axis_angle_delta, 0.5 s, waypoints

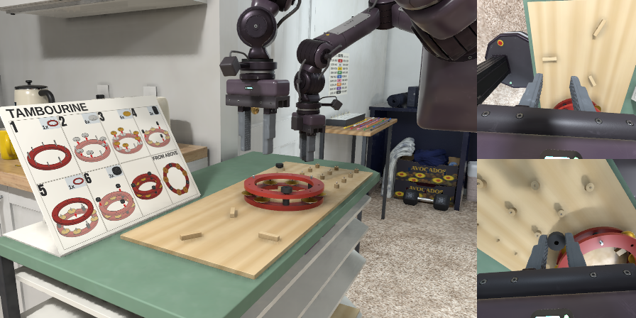R 449 -173 93, 0 0 -100, -79 62 0, 25. L 382 244 195, 0 0 -100, 99 -12 0, 40. Base. Camera 24 887 334, 51 -83 -22, -85 -52 0

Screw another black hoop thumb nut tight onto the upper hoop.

right position: -3.5 5.8 -0.2; rotation: 0.00 0.00 1.00 59.3; gripper: 1.7
left position: 0.0 0.0 0.0
base: 0.0 0.0 0.0
